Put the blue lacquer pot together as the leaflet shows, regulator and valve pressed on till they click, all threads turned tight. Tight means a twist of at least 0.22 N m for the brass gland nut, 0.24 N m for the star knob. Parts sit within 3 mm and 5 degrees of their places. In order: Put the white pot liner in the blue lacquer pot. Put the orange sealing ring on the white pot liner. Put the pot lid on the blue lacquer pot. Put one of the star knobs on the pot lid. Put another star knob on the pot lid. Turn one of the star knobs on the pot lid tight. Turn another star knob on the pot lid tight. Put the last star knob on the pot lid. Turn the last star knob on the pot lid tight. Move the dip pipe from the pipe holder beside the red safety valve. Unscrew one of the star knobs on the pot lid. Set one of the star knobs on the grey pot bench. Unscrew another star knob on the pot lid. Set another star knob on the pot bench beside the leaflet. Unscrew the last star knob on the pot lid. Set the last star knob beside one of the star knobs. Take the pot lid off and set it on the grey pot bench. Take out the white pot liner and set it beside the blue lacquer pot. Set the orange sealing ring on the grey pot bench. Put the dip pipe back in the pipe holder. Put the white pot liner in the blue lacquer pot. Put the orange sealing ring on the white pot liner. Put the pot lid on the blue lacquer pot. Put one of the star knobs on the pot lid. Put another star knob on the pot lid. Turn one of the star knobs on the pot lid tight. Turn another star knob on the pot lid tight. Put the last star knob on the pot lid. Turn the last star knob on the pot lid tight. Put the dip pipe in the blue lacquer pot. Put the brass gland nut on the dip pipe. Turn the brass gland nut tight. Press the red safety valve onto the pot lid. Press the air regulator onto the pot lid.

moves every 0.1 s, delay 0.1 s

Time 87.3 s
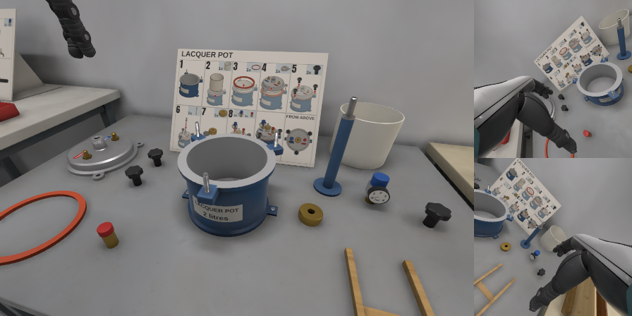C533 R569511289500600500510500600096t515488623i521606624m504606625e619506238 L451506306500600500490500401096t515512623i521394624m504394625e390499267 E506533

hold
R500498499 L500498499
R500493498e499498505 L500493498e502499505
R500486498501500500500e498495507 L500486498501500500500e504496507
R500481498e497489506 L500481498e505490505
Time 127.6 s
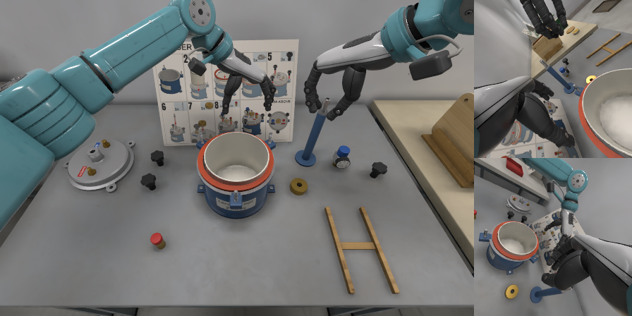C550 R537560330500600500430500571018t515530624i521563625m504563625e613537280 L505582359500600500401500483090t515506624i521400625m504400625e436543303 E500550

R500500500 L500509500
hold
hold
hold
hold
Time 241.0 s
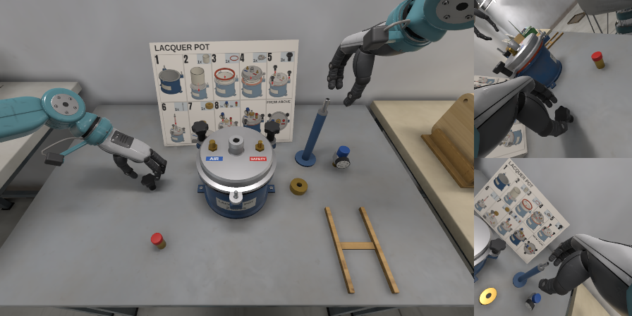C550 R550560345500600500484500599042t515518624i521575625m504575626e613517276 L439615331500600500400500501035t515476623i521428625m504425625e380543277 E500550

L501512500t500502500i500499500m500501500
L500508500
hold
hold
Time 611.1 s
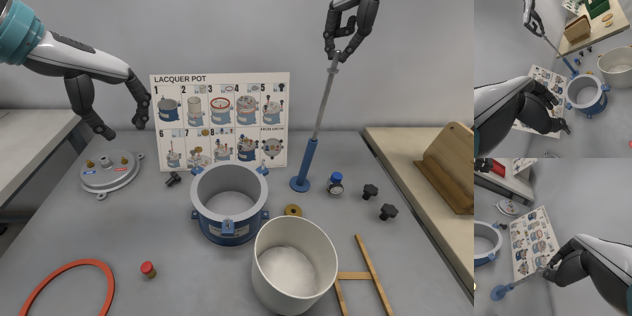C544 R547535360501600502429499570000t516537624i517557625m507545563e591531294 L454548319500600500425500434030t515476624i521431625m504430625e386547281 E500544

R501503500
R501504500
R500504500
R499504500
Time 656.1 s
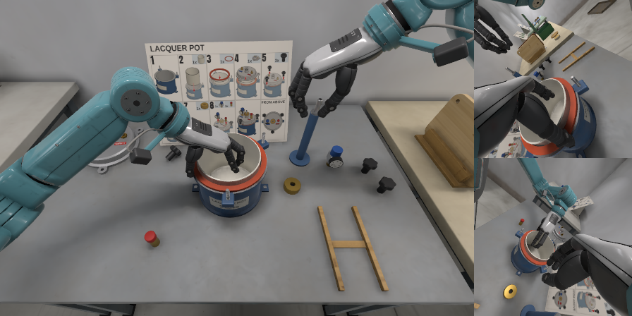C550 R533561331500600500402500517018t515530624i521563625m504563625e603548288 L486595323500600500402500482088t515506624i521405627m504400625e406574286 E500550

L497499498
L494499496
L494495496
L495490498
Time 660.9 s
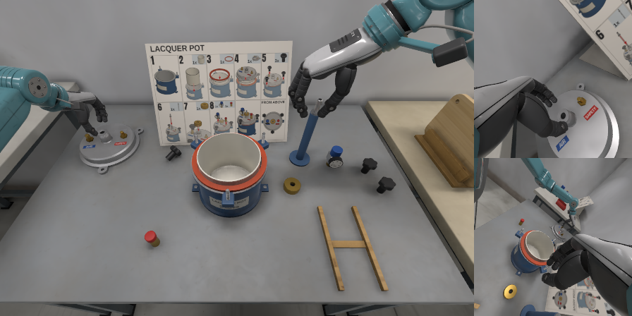C550 R533561331500600500402500517018t515530624i521563625m504563625e602548288 L394607373500600500501500400044t515483624i521424625m504423625e388566278 E500550

L501517500i500505500m500505500
L500517500t500497500m500501500
L500517500t501488498i500508498m500504499
L500515500t500499500i500502500m500501500
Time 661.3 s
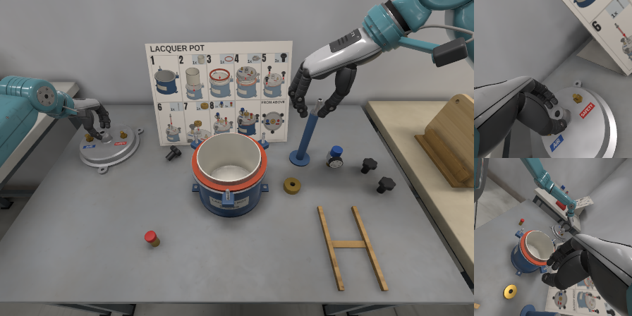C550 R533561331500600500402500517018t515530624i521563625m504563625e603548288 L395614373500600500501500400033t516477624i521430625m504428625e390569277 E500550

L501509501t500492498i500506499m500503499
Lt499503501i500496501m500499501
hold
Lt499503501
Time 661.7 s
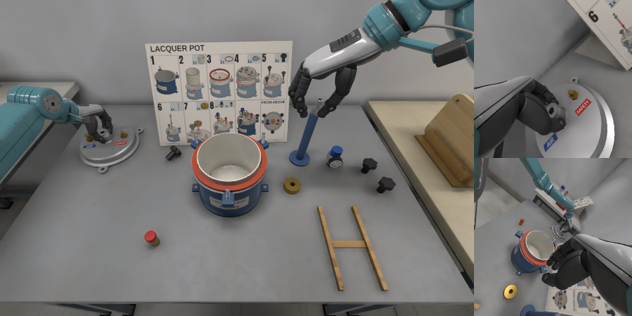C550 R533561331500600500402500517018t515530624i521563625m504563625e602548288 L395616373500600500501500400033t515478624i521431625m504429625e390570277 E500550

hold
hold
Lt500493500i500505500m500505500
hold
Lt500496500i500505500m500506500
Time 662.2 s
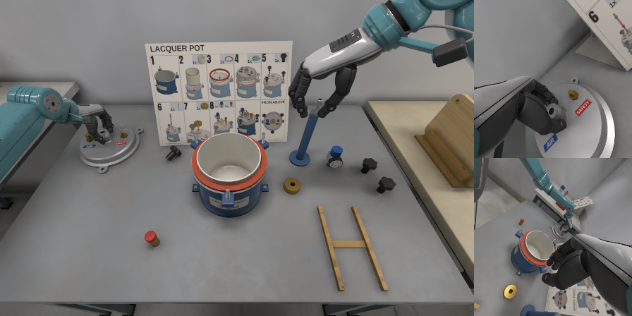C550 R533561331500600500402500517018t515530624i521563625m504563625e602548288 L395616373500600500501500400029t515476625i521433625m504432626e390570277 E500550

Lt500499499i500505500m500506500
Li500505500m500506500
Lt501491498i500503499m500502499
Lt502478495i500509497m500504498
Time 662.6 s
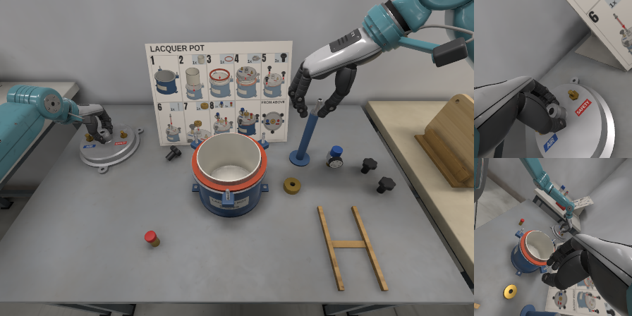C550 R533561331500600500402500517018t515530624i521563625m504563625e602548288 L395616373500600500501500400026t515477625i521436626m504436626e390569277 E500550

Lt503468490i499515494m500507496
Lt503467488i499518493m500509495
Li499519493m500511495
hold
Lm501510496
hold
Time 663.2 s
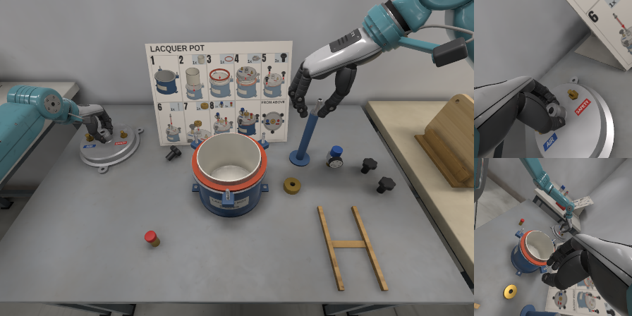C550 R533561331500600500402500517018t515530624i521563625m504563625e603548288 L395616373500600500501500400023t515473625i522436625m504436625e390570277 E500550

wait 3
L500499500501501500500
L500498500
L500497500500500500500
L500493501
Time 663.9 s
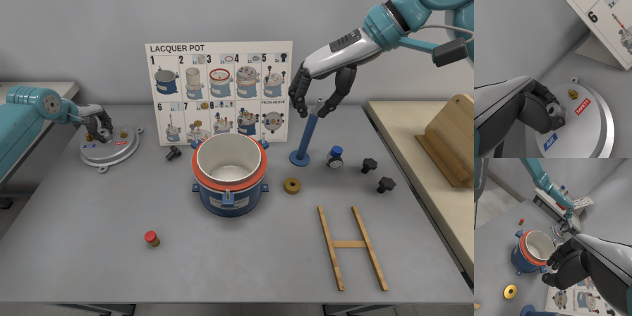C550 R533561331500600500402500517018t515530624i521563625m504563625e603548288 L395616373500600500500500400023t515473624i522436625m504435625e390570277 E500550

L500485501
L500476500
L500468500
L501462500
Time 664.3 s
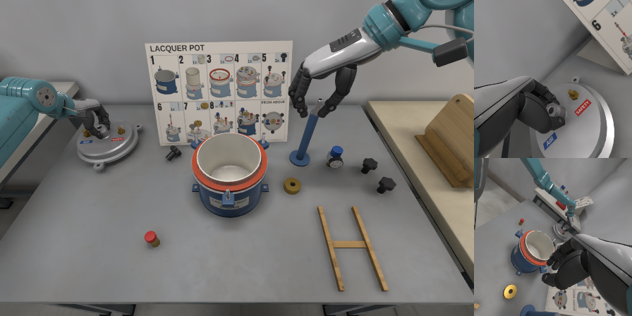C550 R533561331500600500402500517018t515530624i521563625m504563625e603548288 L395609373500600500500500400023t515473624i522436625m504435625e389567277 E500550

L501461500
L501463499
L501465499
L503466499
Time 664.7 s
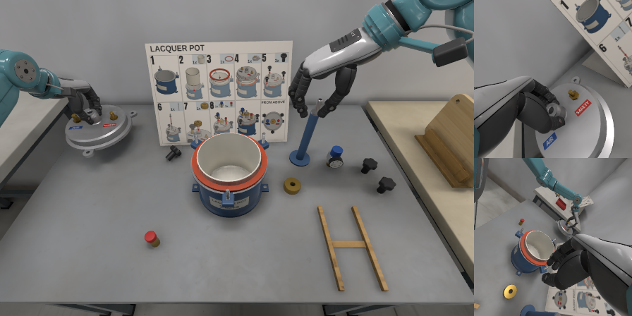C550 R533561331500600500402500517018t515530624i521563625m504563625e603548288 L395592373500600500500500400023t515473624i522436625m504435625e388562279 E500550

L506466498
L510466496500501500500e497487503
L513467494e497487502
L517469493
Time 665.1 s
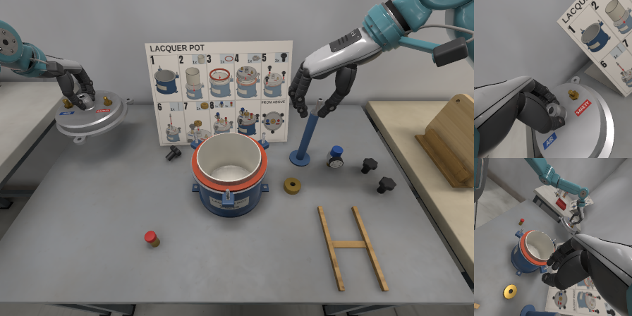C550 R533561331500600500402500517018t515530624i521563625m504563625e603548288 L400579371500600500499500400023t514473624i522436625m504435625e387557280 E500550

L522470491500501500500
L530473487
L540476483500502500500
L547482480
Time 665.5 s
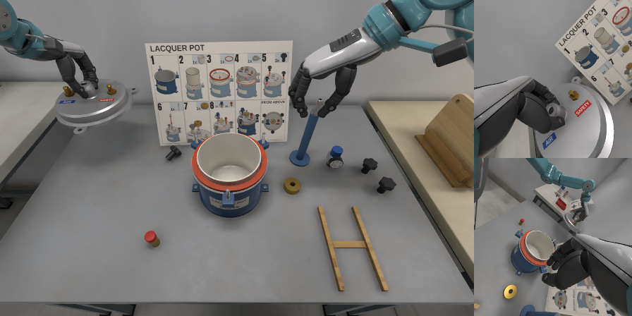C550 R533561331500600500402500517018t515530624i521563625m504563625e603548288 L411570366500600500498500400023t514473624i522436625m504435625e387555281 E500550

L551488479500502500500
L552493479499503500500t505469489m500512496
L552496479
L552496479500502499500
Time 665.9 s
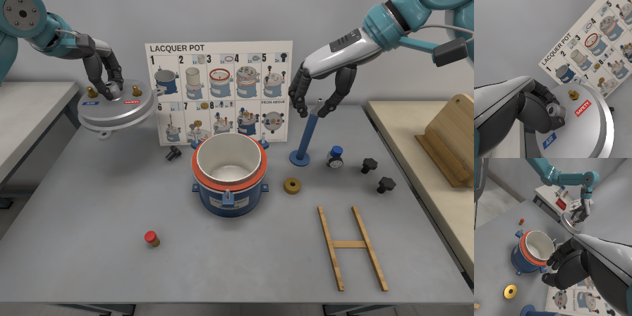C550 R533561331500600500402500517018t515530624i521563625m504563625e603548288 L435567356500600500495500400023t515473625i522436625m503435626e392557285 E500550

L552496478500502499500e517502512
L552496478499503500500e520501514
L552496478e524500516
L553496479500502500500e524495516
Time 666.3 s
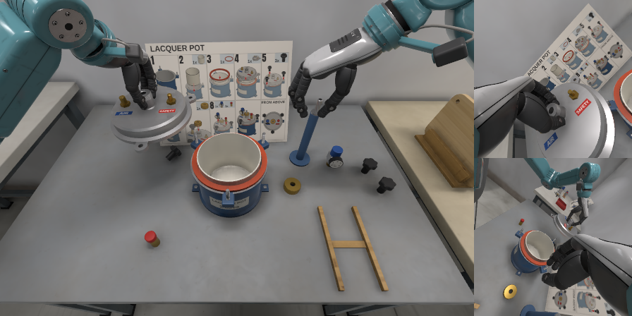C550 R533561331500600500402500517018t515530624i521563625m504563625e603548288 L454567348500600500492500400023t515473625i522436625m503435626e400558290 E500550

L553496479500503499500e520485516
L552495478e519476516
L551495478499502500500e523475516
L550496479500502500500e527476515
